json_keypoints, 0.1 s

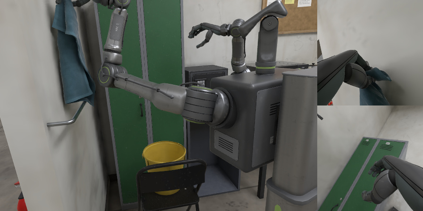R 628 -120 1392, 64 42 -64, 60 25 76, 60, tips 18 17 148, 25 94 149, 5 94 149, -15 95 145, -33 97 130. L 588 581 1577, 18 86 -47, -12 -46 -88, 0, tips 20 -46 148, 27 -65 151, 5 -62 151, -15 -57 145, -33 -60 130. Camera -438 673 1400, 86 -42 -29, -46 -89 -6
{"right": {"points": [551.0, -170.1, 1469.0, 604.3, -130.1, 1361.6, 652.1, -110.5, 1422.1], "thumb": [17.9, 17.1, 147.7], "index": [24.9, 94.4, 149.0], "middle": [4.5, 94.4, 148.9], "ring": [-15.1, 95.3, 144.6], "little": [-32.9, 97.4, 129.8]}, "left": {"points": [566.1, 477.2, 1633.1, 587.0, 576.1, 1567.7, 589.3, 585.2, 1585.3], "thumb": [19.8, -46.1, 148.2], "index": [26.8, -64.8, 150.9], "middle": [4.9, -62.0, 150.8], "ring": [-14.7, -57.2, 145.0], "little": [-33.3, -59.9, 130.3]}}

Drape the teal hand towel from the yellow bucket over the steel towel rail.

{"right": {"points": [550.6, -170.4, 1469.1, 603.8, -130.3, 1361.7, 651.8, -110.7, 1422.3], "thumb": [18.0, 17.0, 147.7], "index": [24.8, 94.9, 149.0], "middle": [4.6, 94.4, 148.9], "ring": [-15.1, 95.5, 144.6], "little": [-32.7, 97.4, 129.7]}, "left": {"points": [576.9, 493.8, 1547.3, 592.8, 593.3, 1481.4, 594.7, 602.7, 1499.0], "thumb": [22.6, -82.7, 130.8], "index": [23.0, -40.4, 140.5], "middle": [5.8, -48.8, 143.7], "ring": [-14.7, -57.8, 145.0], "little": [-33.2, -59.8, 130.3]}}
